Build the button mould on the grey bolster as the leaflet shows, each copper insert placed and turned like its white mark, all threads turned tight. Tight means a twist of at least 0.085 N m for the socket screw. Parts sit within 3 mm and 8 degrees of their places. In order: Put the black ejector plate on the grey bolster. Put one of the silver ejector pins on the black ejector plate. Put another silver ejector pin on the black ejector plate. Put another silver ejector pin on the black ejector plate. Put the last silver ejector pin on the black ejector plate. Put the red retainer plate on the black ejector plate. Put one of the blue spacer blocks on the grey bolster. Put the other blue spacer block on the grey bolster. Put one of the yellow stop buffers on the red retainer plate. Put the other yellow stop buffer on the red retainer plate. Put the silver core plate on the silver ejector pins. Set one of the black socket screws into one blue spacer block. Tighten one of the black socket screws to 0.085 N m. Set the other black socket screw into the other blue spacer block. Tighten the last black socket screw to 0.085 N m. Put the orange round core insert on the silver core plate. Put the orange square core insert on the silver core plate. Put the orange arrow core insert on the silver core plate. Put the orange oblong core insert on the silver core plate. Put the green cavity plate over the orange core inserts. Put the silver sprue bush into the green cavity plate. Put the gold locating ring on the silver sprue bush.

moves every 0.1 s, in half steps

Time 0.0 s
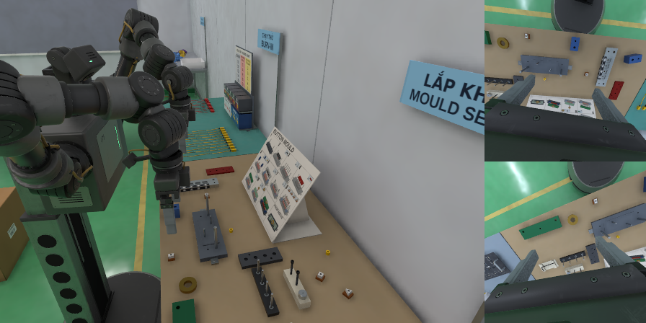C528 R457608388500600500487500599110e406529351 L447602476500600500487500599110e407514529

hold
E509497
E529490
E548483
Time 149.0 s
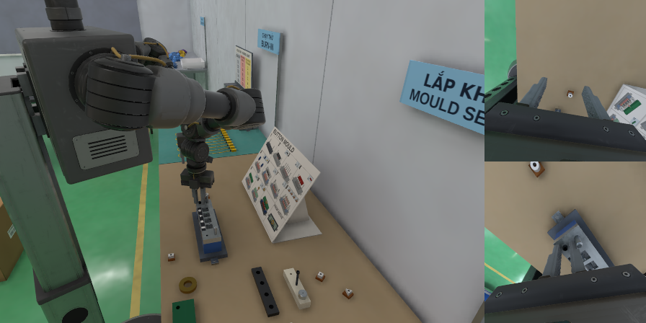C528 R456660474501600501600499493017e499560444 L441647532500600500597500526068e403540562

R500500500500382500500e501502498
R500500500498382499500e500500500
R500500500500382497500e499500502
R500500500500382500500e500500500
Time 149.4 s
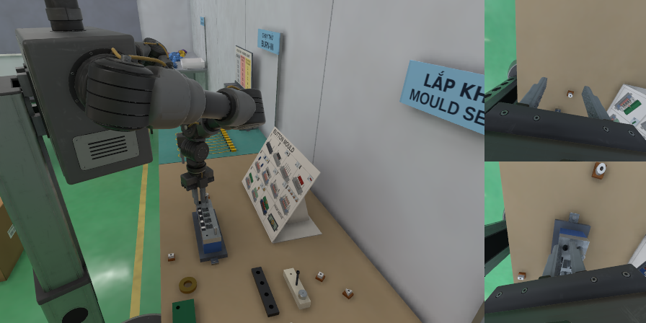C528 R456660474501600501571499570017e499560444 L441647532500600500597500526068e403540562

R500500500500382500500e502502497
R501500498498382499500e501500498
R500500497498384499500e499498502
R500500500500402500500
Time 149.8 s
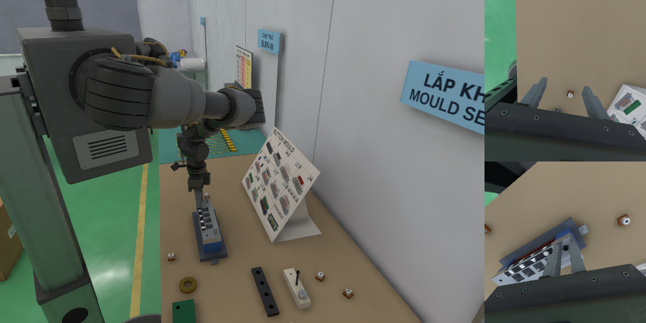C528 R456660474501600501494499600017e499560443 L441647532500600500597500526068e403540562

R500500500500424500483
R500498500500458500500
R500498500500484500500
hold
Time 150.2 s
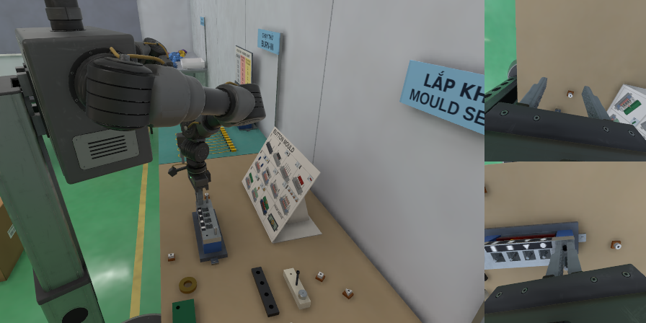C528 R456660474501600501459499591009e498558445 L441647532500600500597500526068e403540562

R501500498500506500500
R501500498500530500500
R501500498500558500500
R500500500500588500500
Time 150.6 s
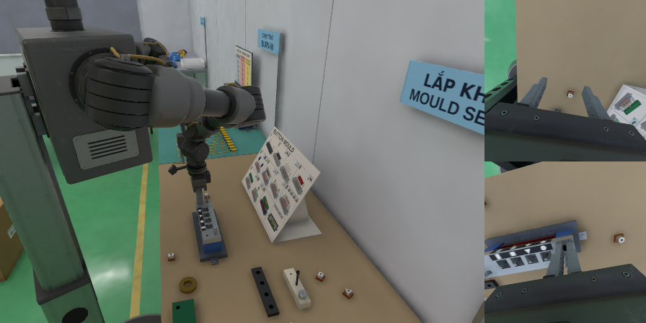C528 R456660474501600501478499598008e499559444 L441647532500600500597500526068e403540562

R500500500502606501500
R500500500502616501500
R500500500502620501500
R501500498502618501500e500522490
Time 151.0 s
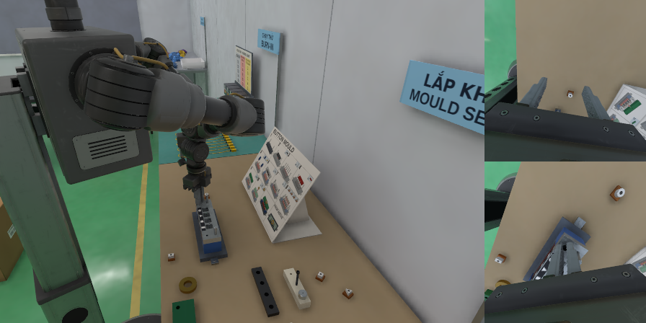C528 R456660474501600501556499583008e500566440 L441647532500600500597500526068e403540562

R501500498502618501500e502512494
R501500498502616501500e500500500
R501500498502618501500e500500500
R501500498500618500500e499498502
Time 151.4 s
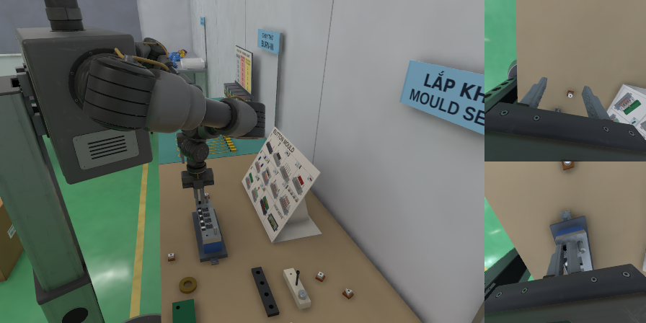C528 R456660474501600501599499512008e500567439 L441647532500600500597500526068e403540562

R501500498500618500500e498498503
R501500498500618500500e498502499
R501500498502618501500e500498500
R501500498502618501500e500502500
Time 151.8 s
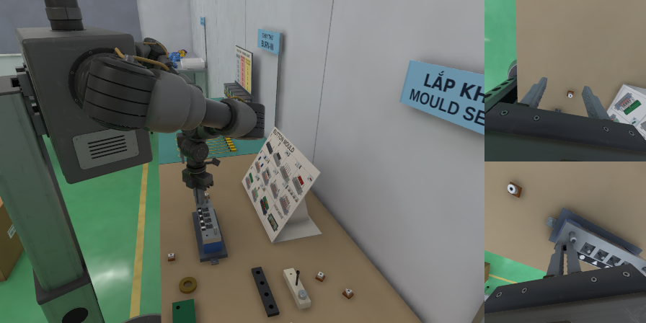C528 R456660474501600501575500434008e500567439 L441647532500600500597500526068e403540562

R501500498502620501500e498500503
R501500498500618503500e500506497
R501500498500618503500e500500500
R501500498500620500500e499500502
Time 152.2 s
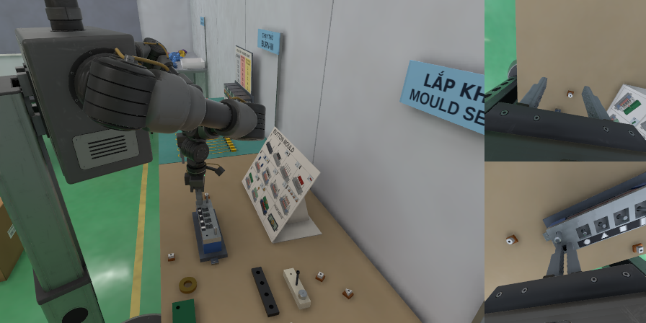C528 R456660474500600501498501400008e500568439 L441647532500600500597500526068e403540562

R501500498500618500500e497502500
R501500498502618501500e499498502
R501500498502618501500e500502500
R501500498502618501500e500496503
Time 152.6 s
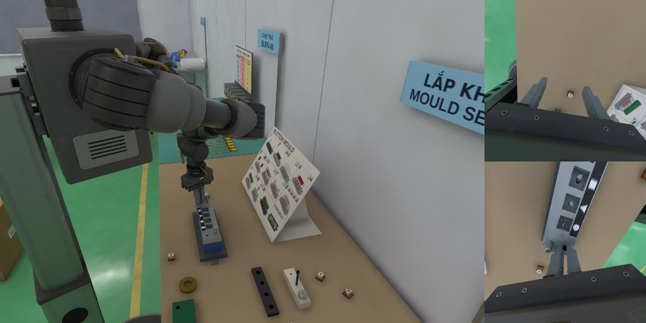C528 R456660474501600501423502436008e500568439 L441647532500600500597500526068e403540562

R501500498500618503500e500500500
R501500498500620503500e500500500
R501500498500616500500
R501500498500600500500
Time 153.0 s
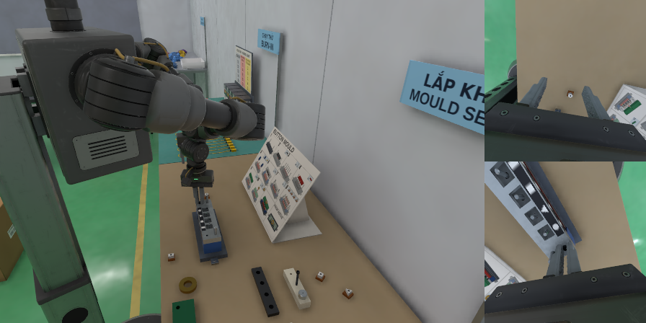C528 R456660474501600501401501515008e500569439 L441647532500600500597500526068e403540562

R501500498502578501500
R501500498502544501500
R501500498500516500500
hold
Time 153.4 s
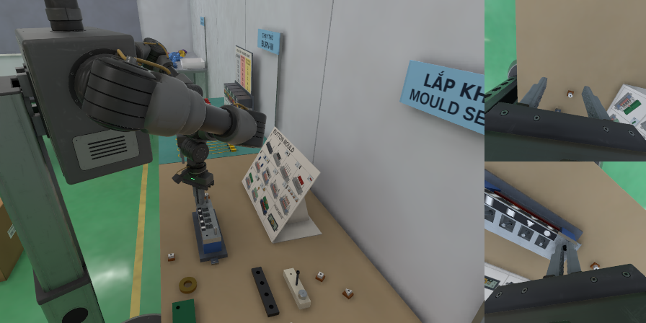C528 R456660474501600501413500550008e500572437 L441647532500600500597500526068e403540562

hold
R501500498500498500510
R501500498500500500509
hold
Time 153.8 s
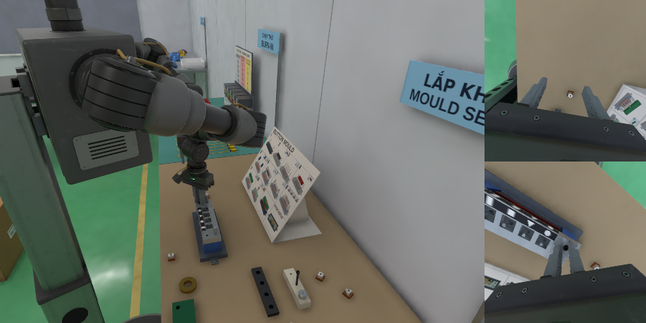C528 R457660474501600501413500550018e500572437 L441647532500600500597500526068e403540562

hold
R497500500500494500500e498492506
R497500500500470500500
R499500502500442500500
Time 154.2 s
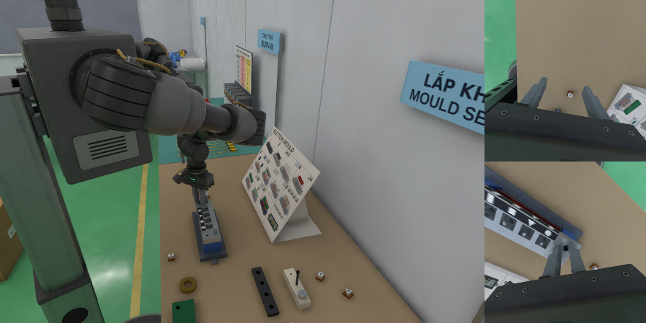C528 R456660474501600501410500543017e500571438 L441647532500600500597500526068e403540562

R500500500498412499500
R500498500498394499500e499468519
R500498500498384499500
R500498500500382500500
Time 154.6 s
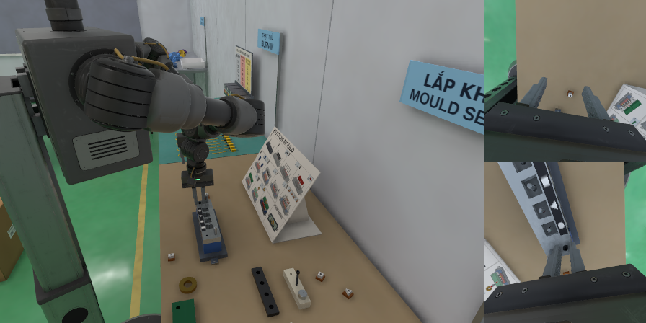C528 R456660474501600501404501473017e499565441 L441647532500600500597500526068e403540562

R498500499500382500500e496464519
R501500498498380499500e496478512
R500500500500382497500e498494503
R500500500500382500500e500500500
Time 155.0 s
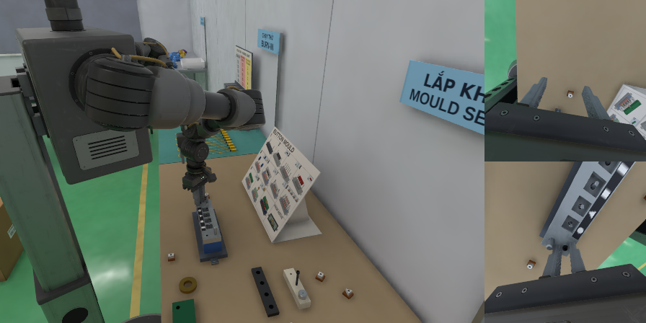C528 R456660474501600501457501410017e499561443 L441647532500600500597500526068e403540562

R500500500500380500500e501502498
R501500498498382499500
R501500498500382497500e499500502
R500498500500382497500e502504497
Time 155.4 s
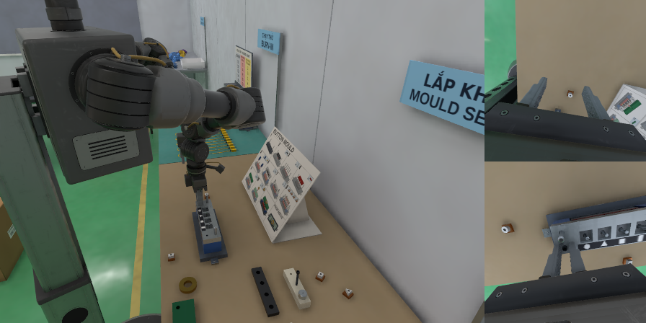C528 R457660474501600501541500409017e499560444 L441647532500600500597500526068e403540562

R498500499498384499500e501502498
R500500500498382499500e501500498
R500500500500380500500e499498502
R500500500500382500500e500500500
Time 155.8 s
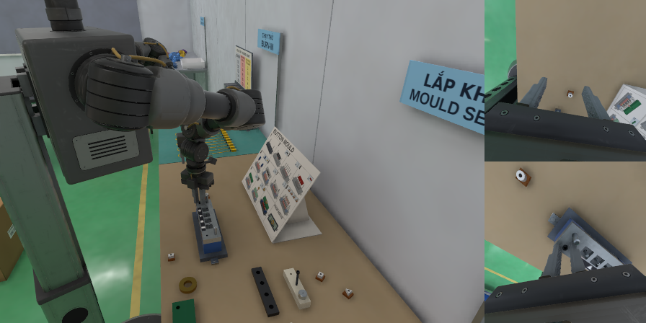C528 R456660474501600501596499471017e499560443 L441647532500600500597500526068e403540562

R500500500498382499500e501502498
R500500500498382499500e500500500
R500500500498382499500e501500498
R500498500500382500500e500500500
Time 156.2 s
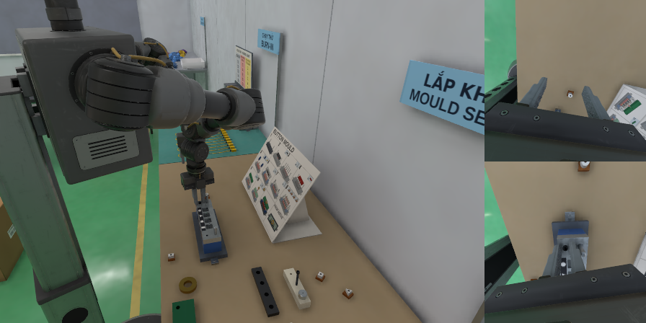C528 R456660474501600501585499553017e499560444 L441647532500600500597500526068e403540562

R501500498500382500500e503498500
R501500498498382499500e501502498
R500500500498382499500e499498502
R500500500500386500500e500500500
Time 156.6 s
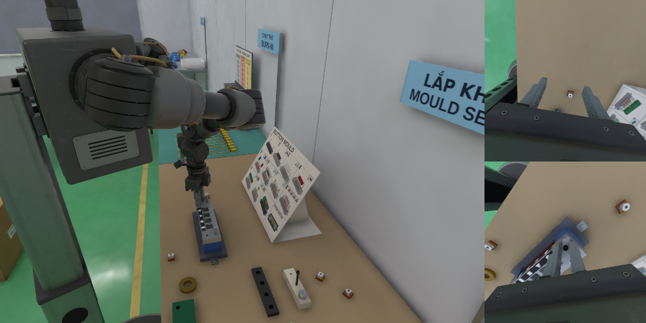C528 R456660474501600501516499599017e499560444 L441647532500600500597500526068e403540562

R500500500500402500500
R498500499498422499483
R500498500500454500500
R500498500500484500500
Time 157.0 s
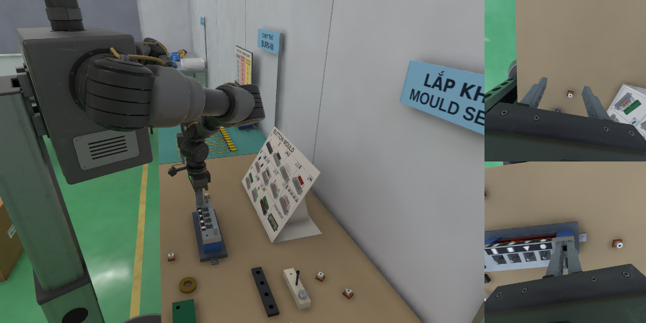C528 R456660474501600501460500592010e498558445 L441647532500600500597500526068e403540562

hold
R500498500500506500500
R500498500500528500500
R500498500500558500500
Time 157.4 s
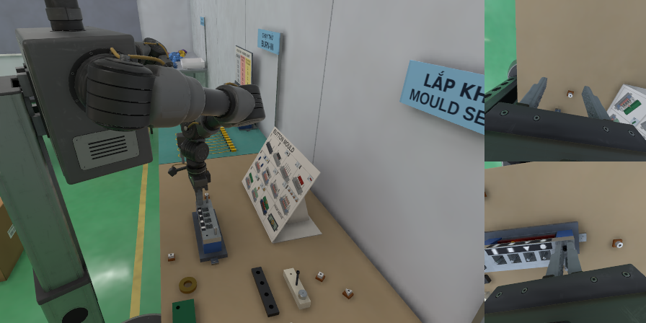C528 R456660474501600501467500594009e498559445 L441647532500600500597500526068e403540562

R500498500502588501500
R501498498502608501500
R501498498502616501500
R501500498502618501500
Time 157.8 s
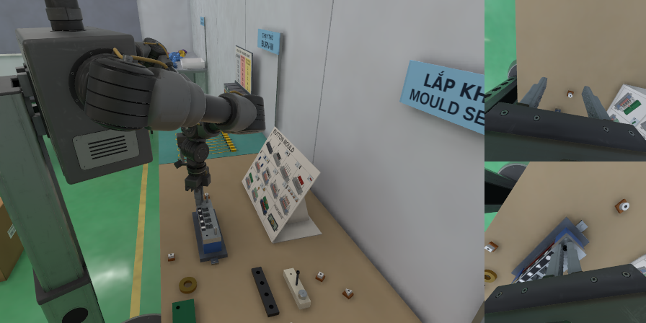C528 R456660474500600501538499593009e500565441 L441647532500600500597500526068e403540562

R501500498500618500500e500520490
R501500498500618500500e500506497
R500500500500618500500e497502500
R500500500502618501500e500500500
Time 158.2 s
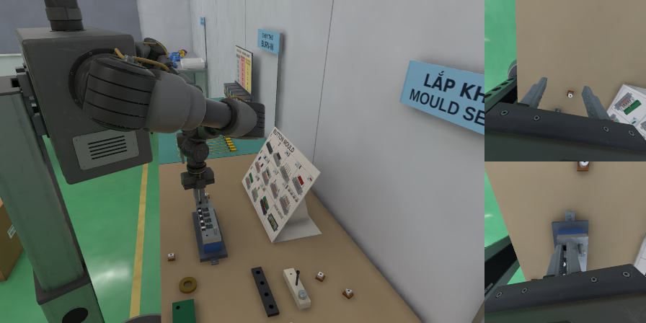C528 R456660474501600501595499533008e500567440 L441647532500600500597500526068e403540562

R500500500502618501500e500502500
R500500500502618501500e499500502
R500500500500618500500e498504499
R500500500500618500500e499498502
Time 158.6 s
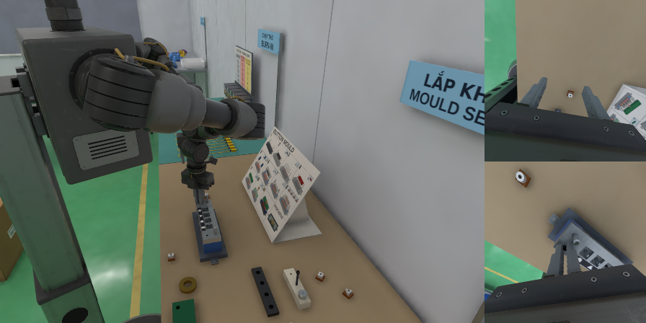C528 R456660474501600501586500450008e500568439 L441647532500600500597500526068e403540562

R500500500502618501500e502496501
R500500500502620501500e500500500
R500500500502620501500e500506497
R500500500502618501500e500504497
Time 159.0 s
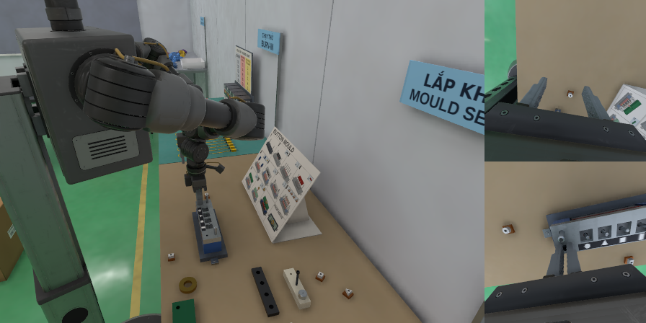C528 R456660474501600501519501402008e500568439 L441647532500600500597500526068e403540562

R500500500502618501500e500500500
R500500500502618501500e500502500
R500500500500618503500e502498501
R500500500500618503500e500500500
